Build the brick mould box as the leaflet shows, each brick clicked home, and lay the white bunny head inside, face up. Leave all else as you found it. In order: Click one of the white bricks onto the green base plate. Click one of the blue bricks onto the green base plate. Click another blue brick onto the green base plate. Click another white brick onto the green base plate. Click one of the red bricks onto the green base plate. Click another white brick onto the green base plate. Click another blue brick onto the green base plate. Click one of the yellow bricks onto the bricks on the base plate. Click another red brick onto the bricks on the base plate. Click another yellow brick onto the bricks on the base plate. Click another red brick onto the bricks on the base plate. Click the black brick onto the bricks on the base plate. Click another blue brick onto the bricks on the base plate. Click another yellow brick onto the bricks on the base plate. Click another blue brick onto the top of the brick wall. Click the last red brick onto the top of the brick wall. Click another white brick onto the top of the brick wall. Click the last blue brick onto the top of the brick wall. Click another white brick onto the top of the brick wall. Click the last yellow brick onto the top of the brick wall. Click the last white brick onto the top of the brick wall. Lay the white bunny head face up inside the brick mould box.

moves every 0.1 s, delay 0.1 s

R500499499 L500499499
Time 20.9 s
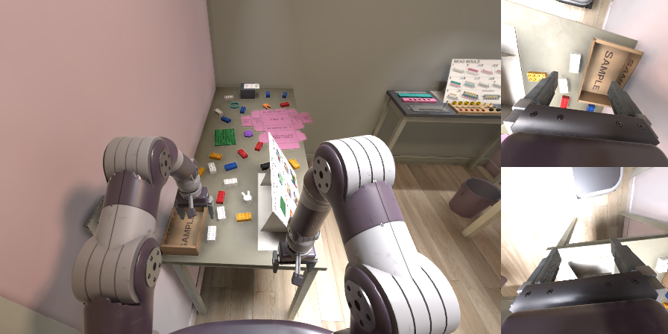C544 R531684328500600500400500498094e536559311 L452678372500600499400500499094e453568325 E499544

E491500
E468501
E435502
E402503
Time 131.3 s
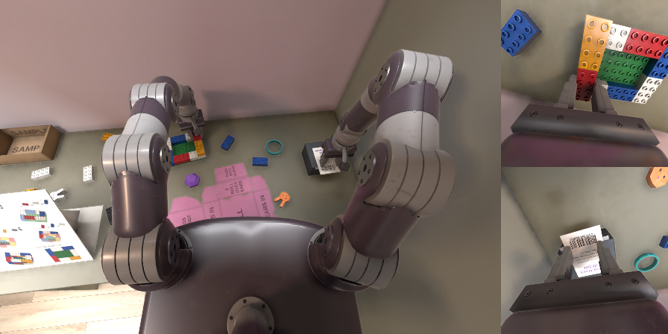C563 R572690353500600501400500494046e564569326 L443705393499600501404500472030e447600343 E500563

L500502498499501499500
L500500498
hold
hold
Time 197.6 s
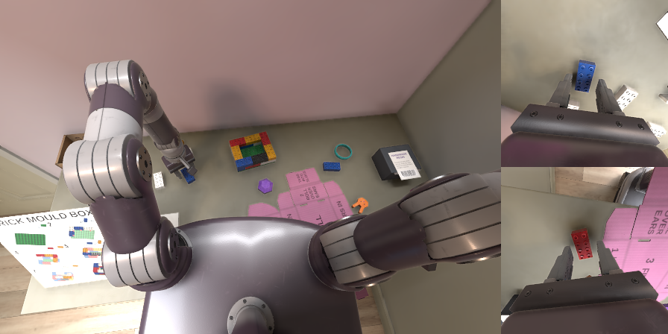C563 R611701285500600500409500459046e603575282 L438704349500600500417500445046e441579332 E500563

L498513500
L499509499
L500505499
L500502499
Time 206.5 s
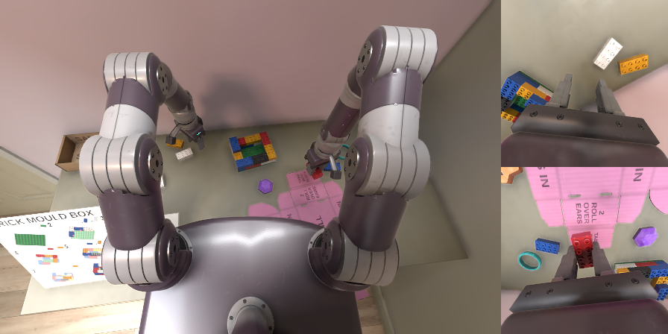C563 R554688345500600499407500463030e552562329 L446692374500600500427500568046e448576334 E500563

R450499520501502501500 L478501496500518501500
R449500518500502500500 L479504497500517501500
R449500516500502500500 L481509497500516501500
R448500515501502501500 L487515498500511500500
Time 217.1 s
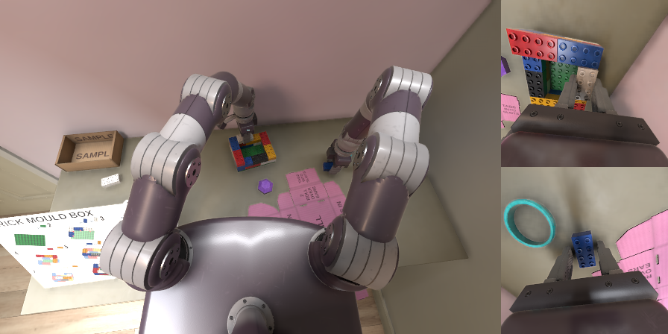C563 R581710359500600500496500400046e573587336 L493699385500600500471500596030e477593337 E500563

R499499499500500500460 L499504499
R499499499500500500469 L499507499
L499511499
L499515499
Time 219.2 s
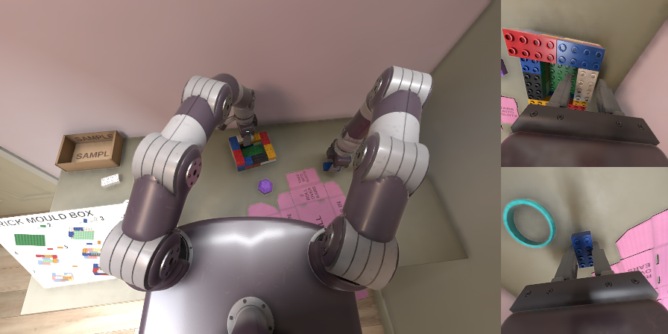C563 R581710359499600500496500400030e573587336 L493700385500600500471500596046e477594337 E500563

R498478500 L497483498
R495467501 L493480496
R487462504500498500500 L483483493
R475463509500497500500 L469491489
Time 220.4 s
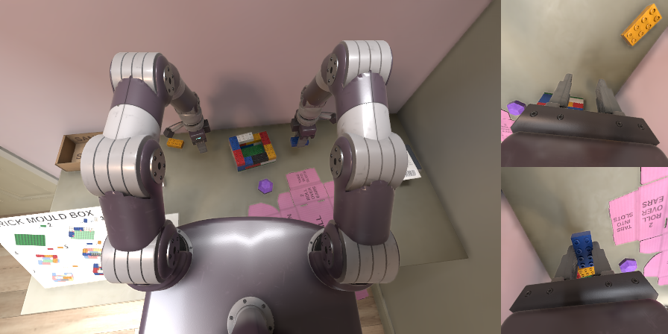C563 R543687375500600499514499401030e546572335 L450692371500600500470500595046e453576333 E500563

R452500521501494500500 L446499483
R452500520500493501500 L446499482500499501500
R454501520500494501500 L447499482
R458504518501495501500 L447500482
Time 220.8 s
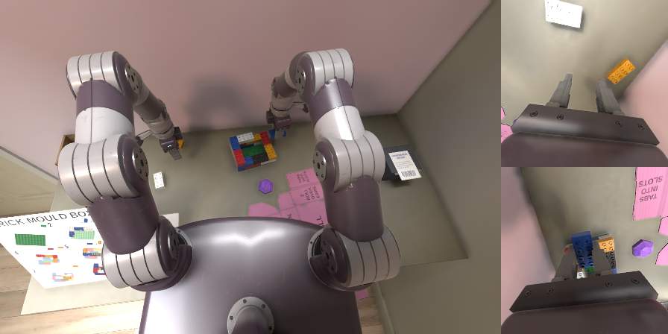C563 R520687385501600499524499403030e531581338 L424692363501600500468500595046e434573328 E500563

R466506515501495501500 L447500483500499501500
R477506510 L447499483
R489506505 L447499482499499501500
R497505501501499501500 L447498482
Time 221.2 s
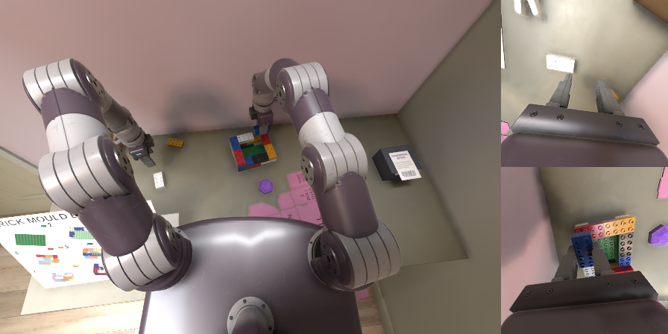C563 R510690390501600499528499404030e526587339 L404692356501600500468500595046e424574325 E500563

L447498482
R501500499 L448499483500499501500
L448501483
R501500499 L449505483
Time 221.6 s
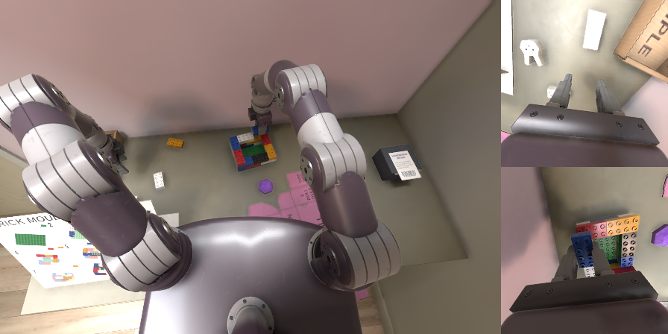C563 R509691391500600500529500404030e525589340 L378692348501600500466500594046e407578317 E500563

L458511486
L471516490
L483516494500499501500
L493513498
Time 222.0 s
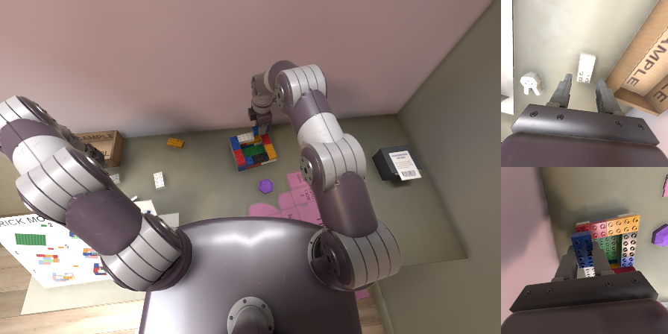C563 R510691391500600500529500404030e526589340 L366698343501600500466501594046e400585314 E500563

L499509499
hold
hold
hold
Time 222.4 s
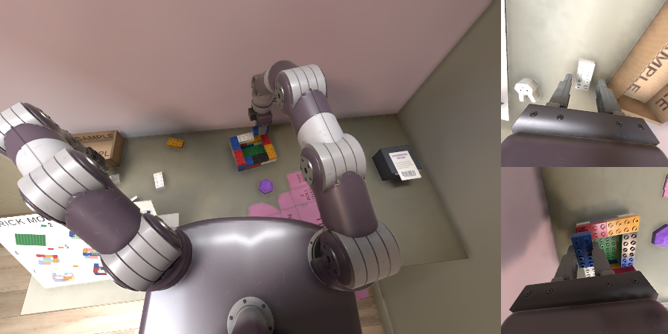C563 R510691391500600500529500404030e526589340 L364701343500600500465500594046e398589315 E500563

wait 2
R502499498 L503498500
R503499498
R502499499
hold
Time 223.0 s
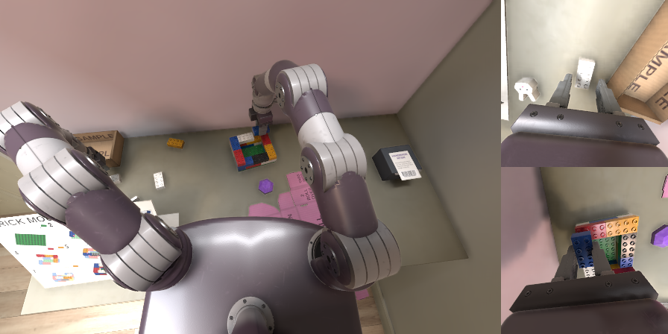C563 R510691390500600500529500404030e526588339 L365701344500600500465500594046e398589315 E500563

hold
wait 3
R502502499 L501502499
R503506498 L501506499
R502509498 L501511499
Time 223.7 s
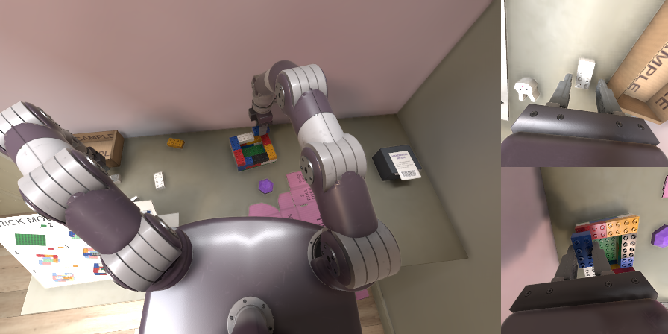C563 R510691391500600500529500404030e526589340 L365702344500600500465500594046e398589315 E500563

R501509499 L501514499
R500508499 L501515499
R500507499 L501514499
R500505499 L500509499
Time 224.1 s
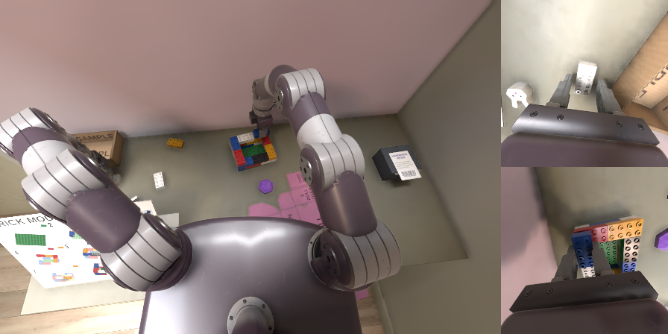C563 R510696390500600500529500404030e526593340 L365709343501600500465500594046e397596316 E500563

R500503498 L501505499
R500502498
R501502499 L501500499500500501460
R501504499 L501499499500500501460
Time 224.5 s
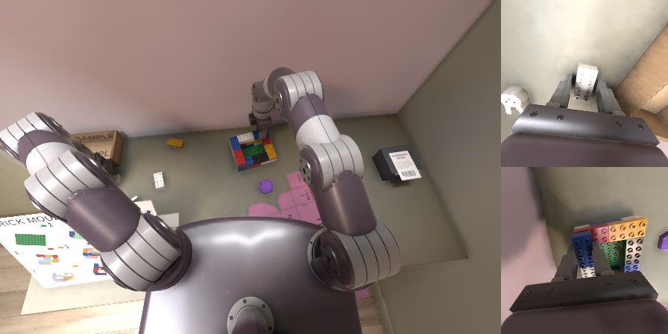C563 R510698390500600500529500404030e526594341 L365711343500600500465500594046e397597316 E500563

R501507499 L501498499500500500463
R501511499
R501515499
R501516499499500502500 L501500501
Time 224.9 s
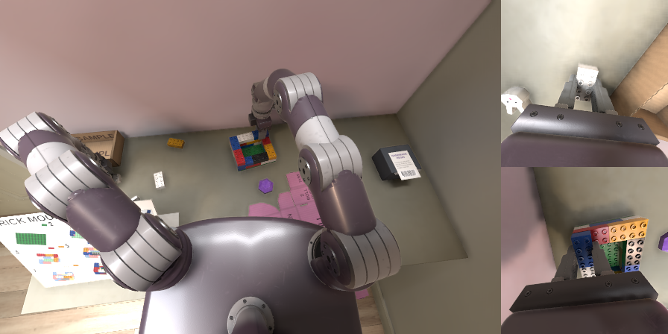C563 R510698391500600501529501404030e525595342 L365711344500600500465500594030e397597317 E500563

R501513499498500503500
R501513499500500499500
R501512499501500496500
R501507499501500498500
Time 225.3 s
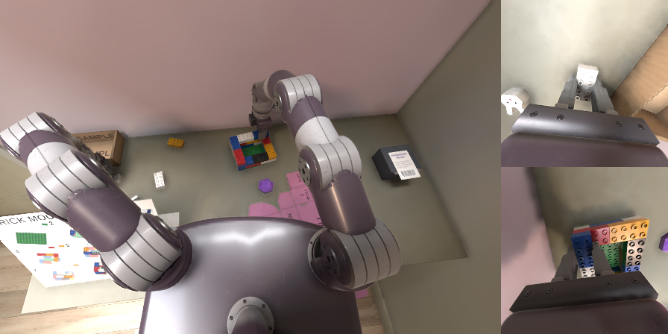C563 R510699392500600500529500404031e526596343 L365711344500600500465500594030e397597318 E500563

R501502499500500500500
R501500499
R501500499500500501500
hold
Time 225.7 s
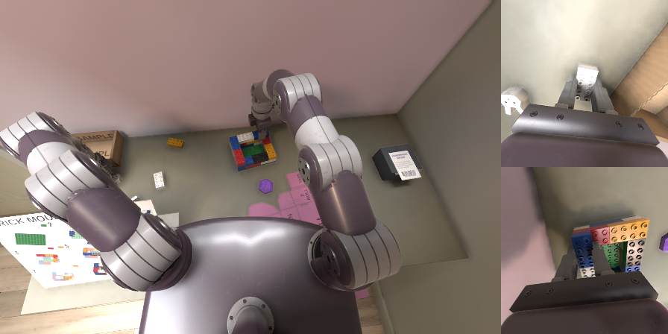C563 R510699391501600500529500404030e525595341 L365711344500600500465500594030e397597316 E500563

hold
R501500498500500501516
hold
hold
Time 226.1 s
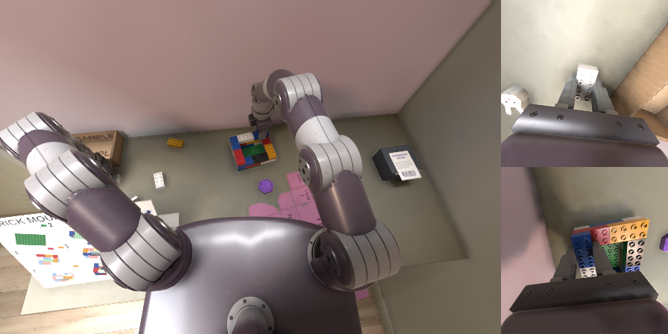C563 R510699390500600500529500404046e525595341 L365711343500600500465500594030e397597316 E500563

hold
R501498499 L501497499
R501494499 L501490499
R502489499 L501481499
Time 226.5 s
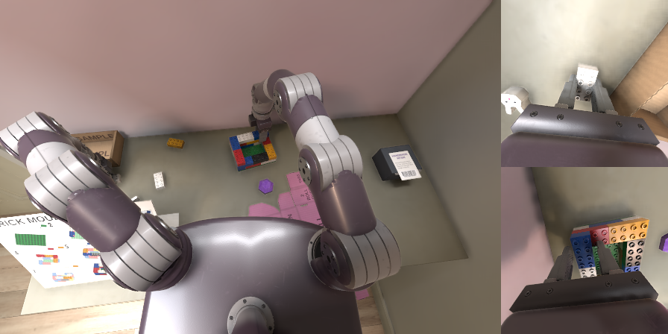C563 R510699390500600500529500404046e526594341 L365710343500600500465500594030e397596316 E500563

R504484499 L505469499
R508483498 L511461500
R520488497 L525460502500501500500
R533494496 L539465504
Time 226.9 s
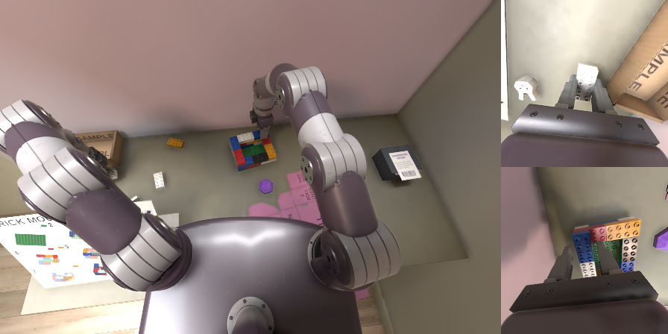C563 R512693390500600500529500404046e527589340 L367699344499600500465500594030e400586315 E500563

R545498495 L550477506
R551499494 L555490507
R552499494 L556497507500501499500
R552500493 L556499507
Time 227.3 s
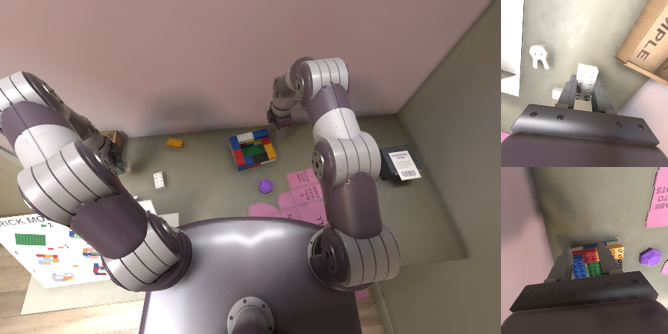C563 R529692388499600500529500404046e537584340 L386689346499600500466500594030e412573317 E500563

R552503493 L556500506
R552506494 L557500506500501499500
R547508494 L557500507
R540510495 L557500507
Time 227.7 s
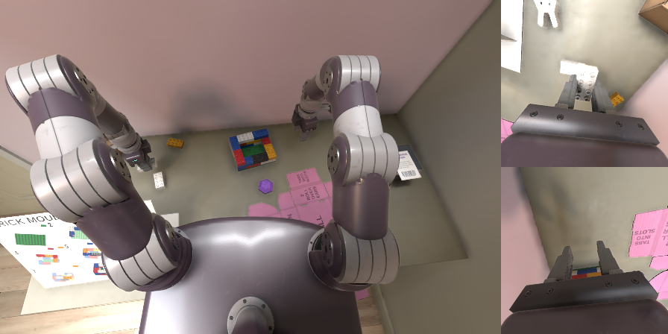C563 R551693386499600500529500404046e551583340 L410689350499600500467499595030e425569321 E500563

R526509497 L557500506
R513506498 L557500506500501498500
L556500506
L555500507
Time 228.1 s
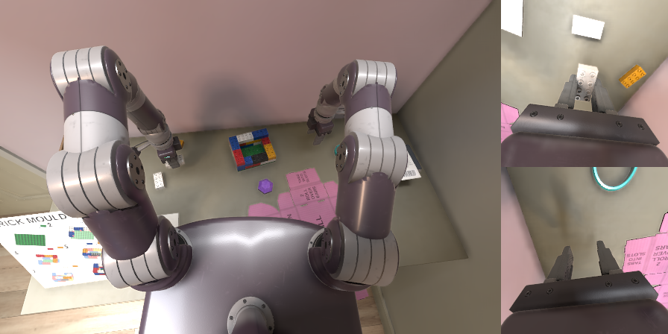C563 R563697385499600500529500404046e558586340 L434689353499600500468500595030e440567324 E500563

R500499499 L556499507500501499500
L557499507
L557500507
L556500506
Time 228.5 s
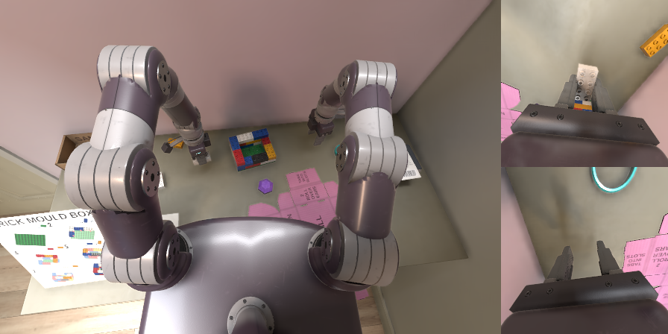C563 R564698385500600500529500404046e558586340 L458688357499600500469500595030e457568326 E500563

L556500506500501499500
L556500507
L554501506
L552502506
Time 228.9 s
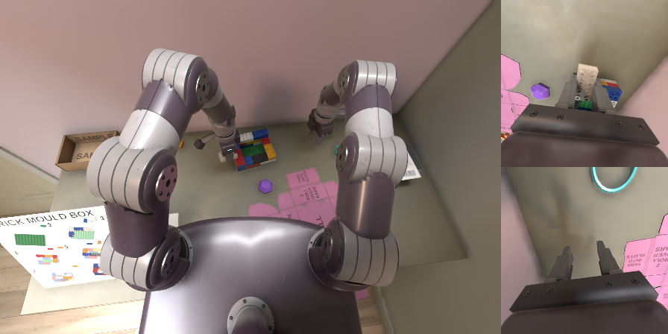C563 R564698385500600500529500404046e558586340 L481689360499600500470500595030e472571326 E500563

L541504505
L528506503500501499500
L514506501
L504505500
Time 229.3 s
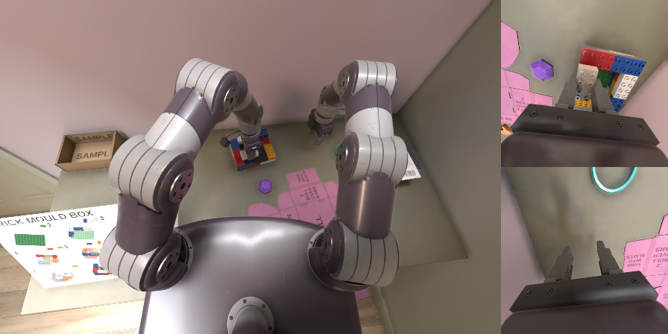C563 R563698385500600500529500404046e557586340 L500691362499600500471500596030e483576326 E500563

L500503499501500499500
hold
hold
hold
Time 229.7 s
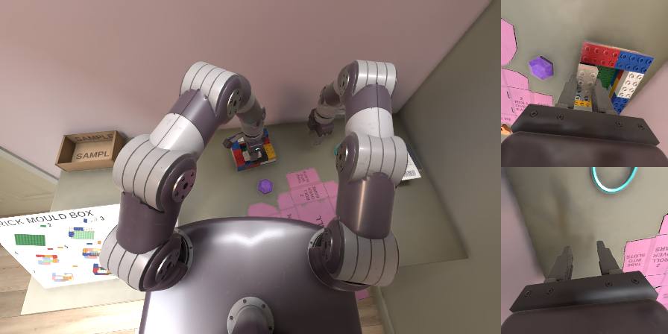C563 R563698385500600500529500404046e558586340 L500692362500600500471500596030e483577326 E500563

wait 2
R498499500 L498499499
hold
R498498499
hold
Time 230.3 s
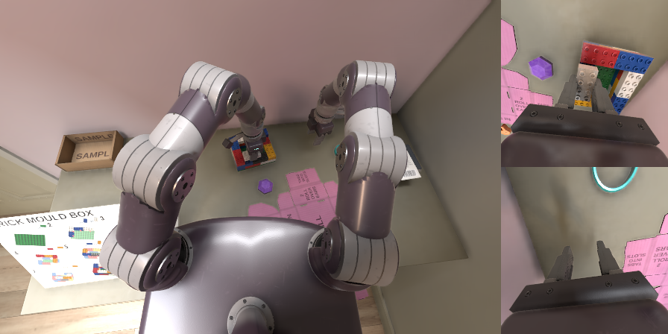C563 R563698385500600500529500404046e557587340 L500692362500600500471500596030e483577326 E500563

hold
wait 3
L500502501
L501505502
L501507501
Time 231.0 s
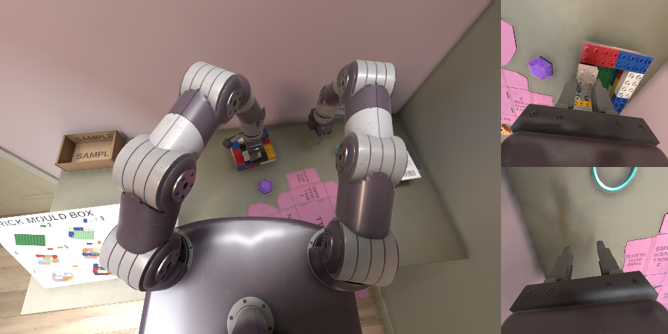C563 R563697385500600500529500404046e557586340 L500693363500600500471500596030e483577326 E500563

L499509499
L498509498
L498508498
L498505499
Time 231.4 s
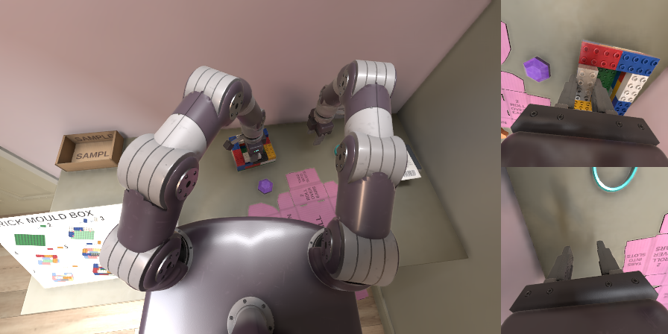C563 R563697385500600500529500404046e557586340 L500697363500600500471500596030e483581328 E500563

L499503499
L499502499
L499502499
L499503499
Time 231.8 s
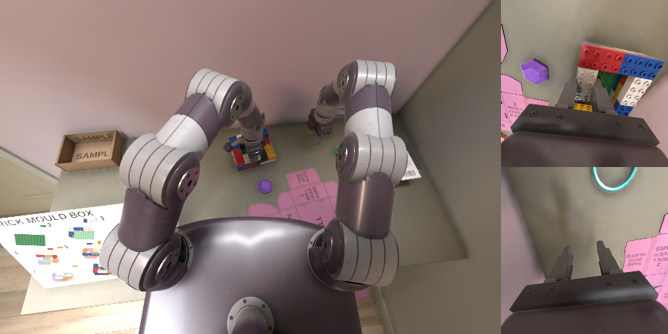C563 R563697385500600500529500404046e557586340 L500699363500600500471500596030e484582328 E500563

L499506499
L499511499
L499515499
L499513499499500502500
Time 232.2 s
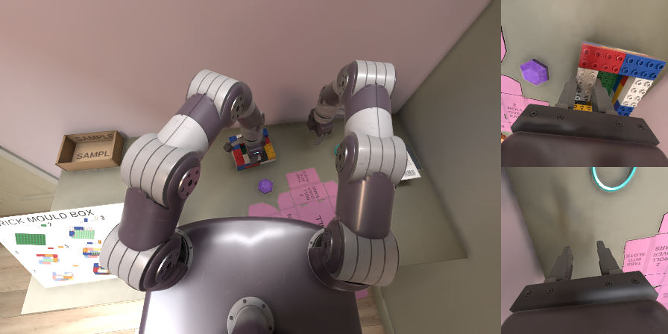C563 R563697385500600500529500404046e557587341 L500700364500600501471499596030e484584329 E500563

L499513499499500503500
L499513499500500499500
L499512499501500496500
L499507499501500497500
